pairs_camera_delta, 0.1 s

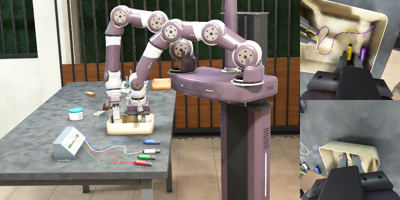R -150 107 2254, 10 99 -10, -11 11 99, 19. L -44 123 2206, 5 90 44, 100 -2 -8, 22. Base. Camera 644, -4 -97 -23

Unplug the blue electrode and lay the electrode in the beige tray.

R: position x=+0 y=+0 z=+0 rotation rx=+0.0 ry=+0.0 rz=+0.1 | L: position x=+0 y=+0 z=+0 rotation rx=+0.0 ry=+0.0 rz=+0.1 grip=+7 | base forward=+0 left=+0 turn_left=+0.0
